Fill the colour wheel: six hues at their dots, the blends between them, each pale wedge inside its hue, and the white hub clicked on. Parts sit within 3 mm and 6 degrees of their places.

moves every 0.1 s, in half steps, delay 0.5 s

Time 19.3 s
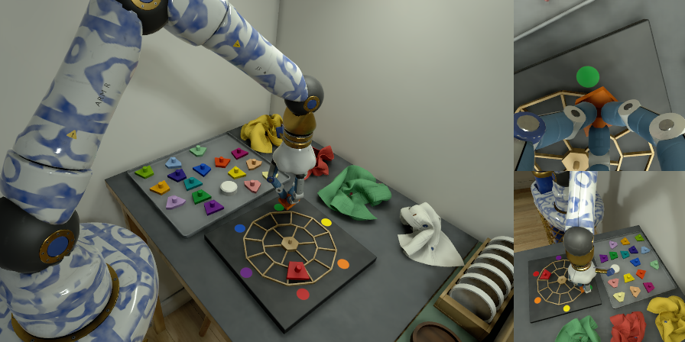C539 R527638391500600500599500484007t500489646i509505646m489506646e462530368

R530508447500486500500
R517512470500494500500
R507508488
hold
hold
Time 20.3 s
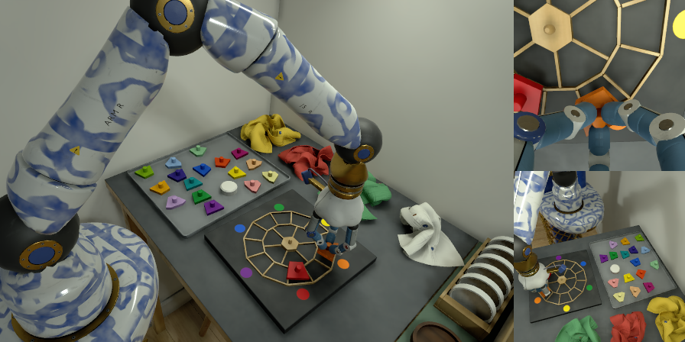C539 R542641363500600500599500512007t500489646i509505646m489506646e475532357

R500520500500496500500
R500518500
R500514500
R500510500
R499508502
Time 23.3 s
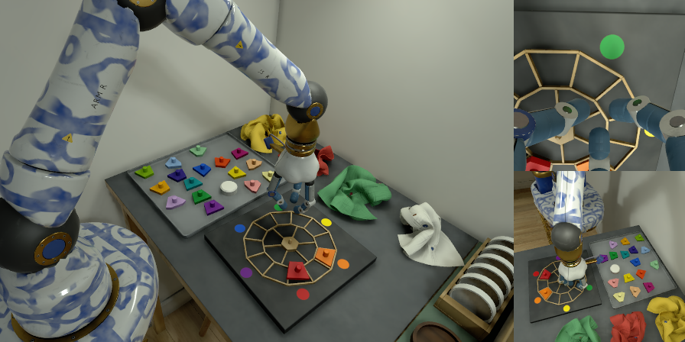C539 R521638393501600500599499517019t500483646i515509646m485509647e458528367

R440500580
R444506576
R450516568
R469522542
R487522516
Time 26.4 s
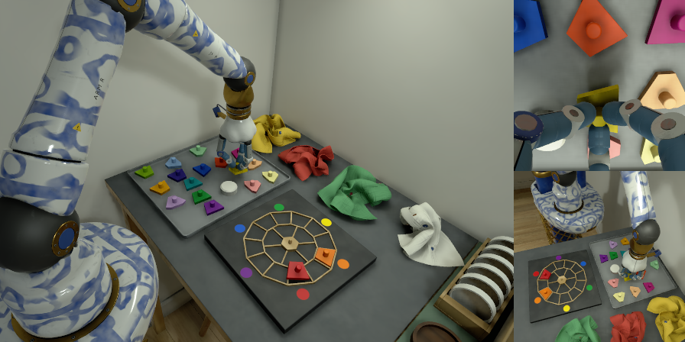C539 R495642430501600500598499519007t500488646i510506646m490505646e448532379

R577500421
R577500421498502499500
R577500421500502500500
R574502424500504500500
R565504432
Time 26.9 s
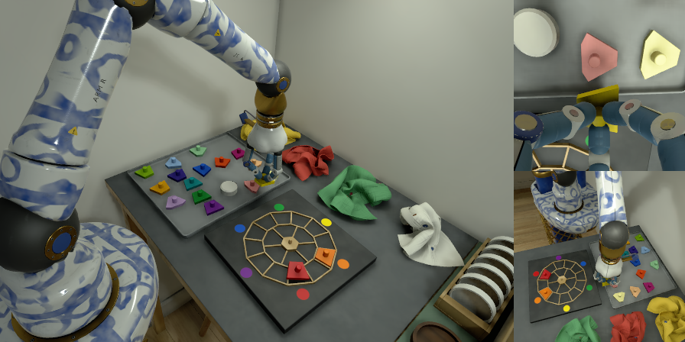C539 R514638409500600500599500516007t500488646i510506646m490505646e457531372

R545508454
R524512476
R512508489
hold
R500500500500500497500
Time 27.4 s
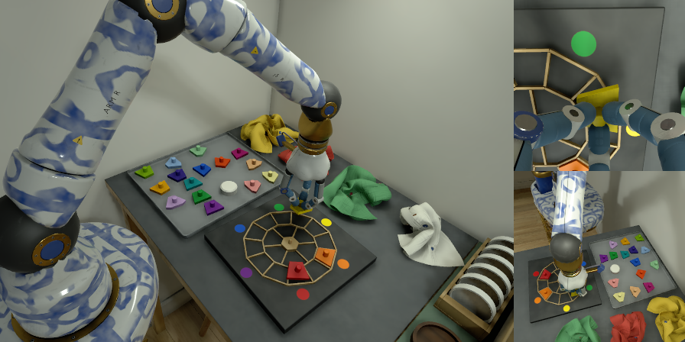C539 R533639389499600500599501513007t500488646i510506646m490505646e467532367

hold
hold
R497506500
R497514500
R500520500500498500500
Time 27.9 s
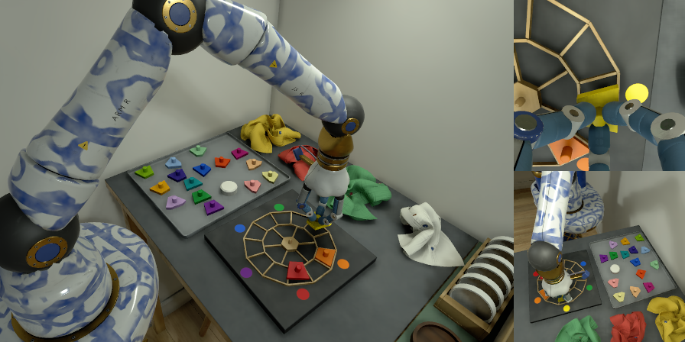C539 R540641382500600500599500513007t500488646i510506646m490505646e472534365

R500520500
R500516500
R500512500
R500510500
R500508500i490493494
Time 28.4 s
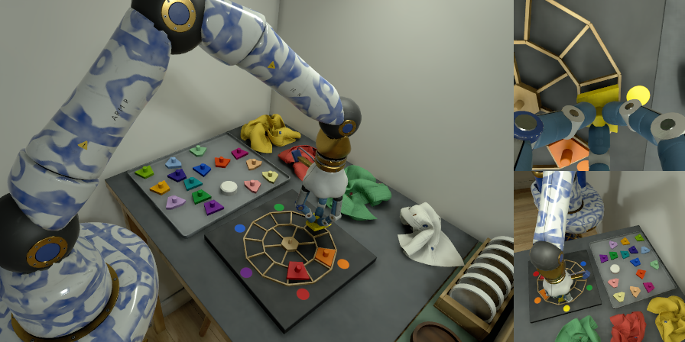C539 R539643382501600500599499513007t500488646i510506646m490505646e473535365

R498506499
hold
hold
R498498499
R498490499
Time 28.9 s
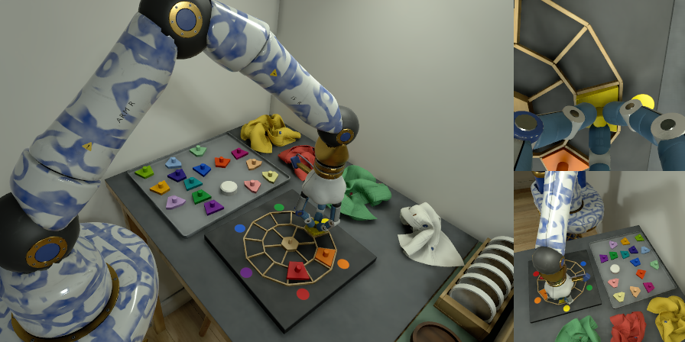C539 R539646382501600500599499514007t500489645i510506646m490506646e474537366

R498486499
R500486500
R500490500
hold
hold
hold
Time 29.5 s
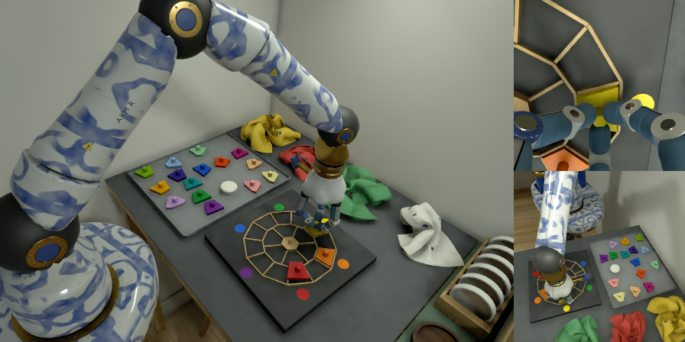C539 R539646382501600500599499514007t500489645i510506646m490506646e474536366

R502504501500502500500
R504510501500506500500
R503512500
R500512500
R500510500
R500508500
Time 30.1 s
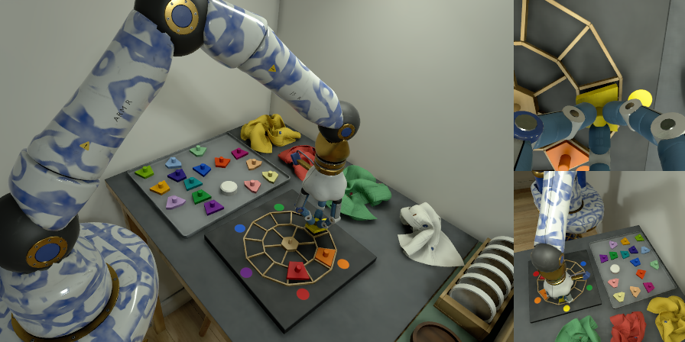C539 R539644382501600500599499514007t500489645i510506646m490506646e473536366

R500504500
hold
hold
Rt500503498i495497497m505497497
Rt500501500i500500501m501500500
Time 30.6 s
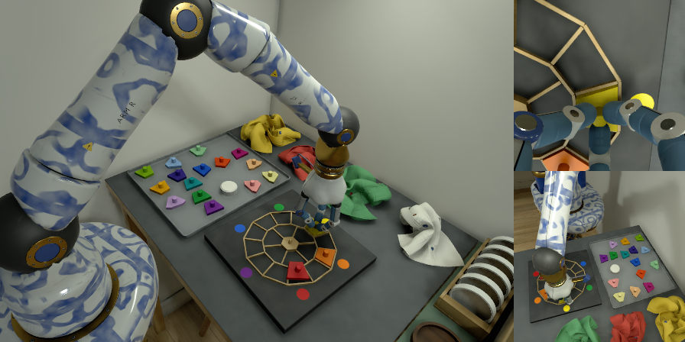C539 R540647382501600500599499511007t500488645i510505646m490506646e474537366

Rt500499500i501501500m499501500
Rt500499500i501501500m499501500
Rt500499499i501501499m499501499
Rm499501500
R500498500t500499500
R500496500t500498500i503501500m498501500
R500488500i503502500m497502500
R496476502500502500500t500498501
R477462507500506500500t500498501m498501501
R455456515502508501500i501501501
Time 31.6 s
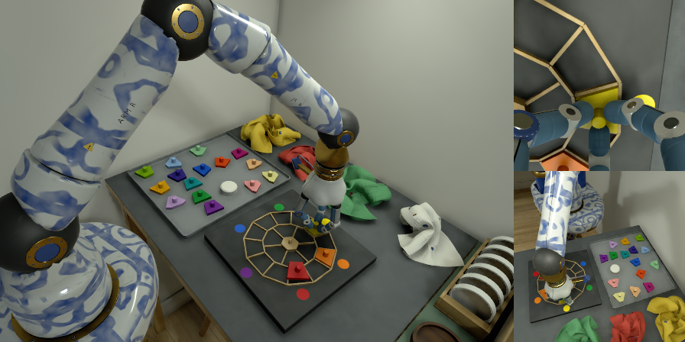C539 R540647382501600500599499511011t500486645i512507646m488507646e474537366

R429468525502512501500m499500500
R411488531499514502500
R401498533499516502500
R402500532500516503500
R404500533500516503500
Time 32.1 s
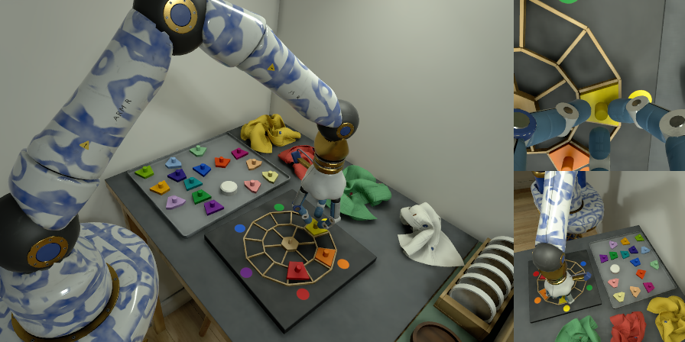C539 R536641383501600500600499508018t500483646i515508646m485509647e468532365

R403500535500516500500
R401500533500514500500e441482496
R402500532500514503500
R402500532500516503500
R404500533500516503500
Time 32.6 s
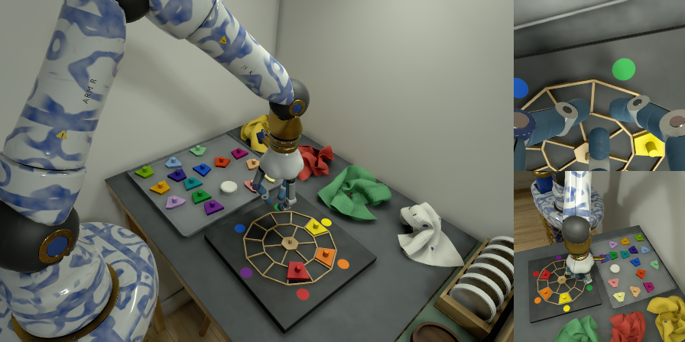C539 R512638392500600500600500494019t500482646i516509647m485509646e452524364

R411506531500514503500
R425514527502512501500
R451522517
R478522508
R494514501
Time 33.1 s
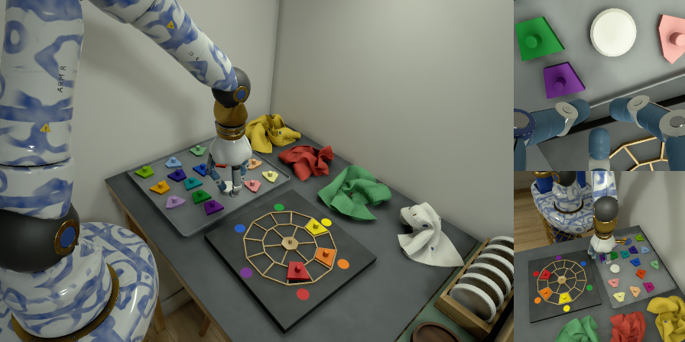C539 R484638402500600500598500480019t500482646i516509647m485509646e437519362

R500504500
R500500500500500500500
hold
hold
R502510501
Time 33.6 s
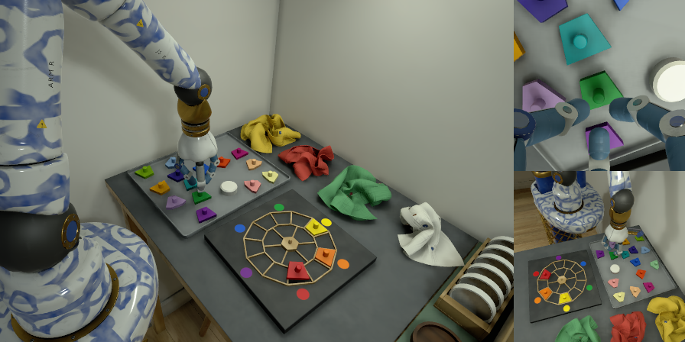C539 R471642407500600500596500473019t500482646i516509647m485509646e433520364

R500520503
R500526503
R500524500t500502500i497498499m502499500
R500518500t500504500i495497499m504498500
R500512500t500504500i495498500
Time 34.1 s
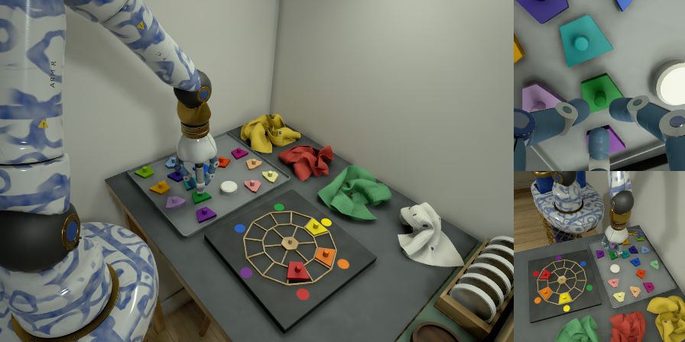C539 R470643407500600500596500473019t500482646i516509647m485509646e434520365

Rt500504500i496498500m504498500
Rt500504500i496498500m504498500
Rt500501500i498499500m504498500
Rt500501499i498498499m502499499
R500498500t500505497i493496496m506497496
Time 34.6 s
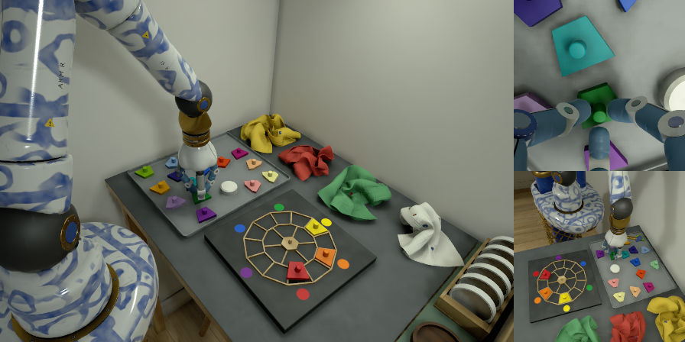C539 R470649407500600500596500473014t500485646i513507646m487507646e435523370

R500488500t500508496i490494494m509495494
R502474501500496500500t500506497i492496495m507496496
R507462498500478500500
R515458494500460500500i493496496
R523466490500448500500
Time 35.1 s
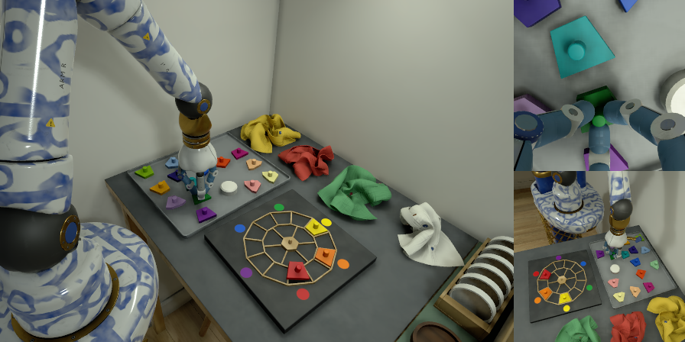C539 R470649407500600500596500473009t500487647i511506647m490506647e435523370

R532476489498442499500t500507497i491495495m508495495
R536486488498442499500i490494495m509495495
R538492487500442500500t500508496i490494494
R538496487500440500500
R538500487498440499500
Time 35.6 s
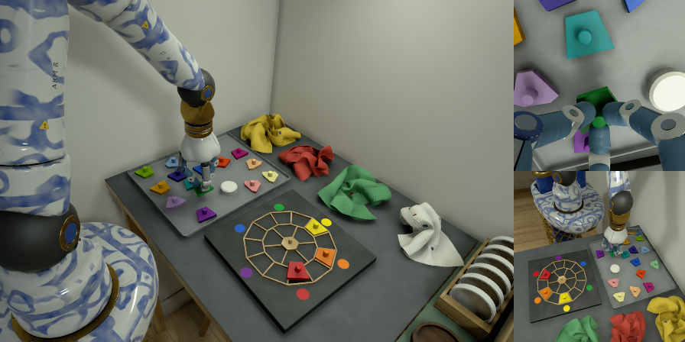C539 R473640406500600501600500499007t500488646i510506646m490506646e436519362

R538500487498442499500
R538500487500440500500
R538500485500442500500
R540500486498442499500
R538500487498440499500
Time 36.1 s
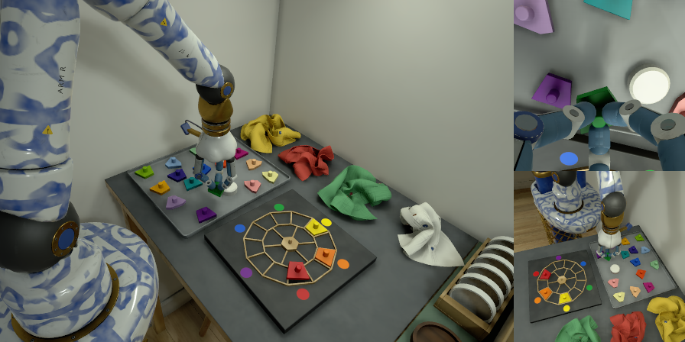C539 R483638403500600500588500548007t500488646i510506646m490506646e441519360

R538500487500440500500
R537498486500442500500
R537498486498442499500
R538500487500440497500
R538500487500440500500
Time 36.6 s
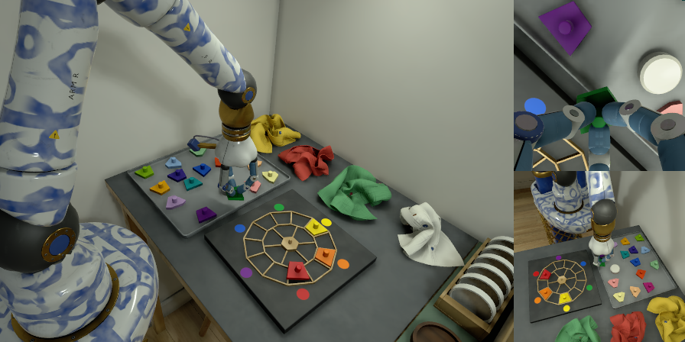C539 R493639399500600500548501588007t500488646i510506646m490506646e448520359

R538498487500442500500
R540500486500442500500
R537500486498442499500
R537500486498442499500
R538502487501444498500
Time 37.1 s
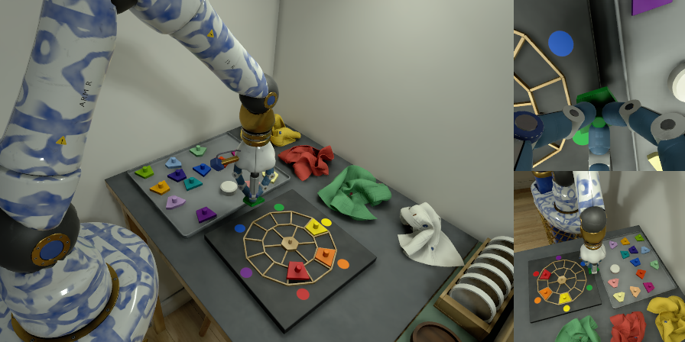C539 R504639395500600500493500600007t500488646i510506646m490506646e455521357

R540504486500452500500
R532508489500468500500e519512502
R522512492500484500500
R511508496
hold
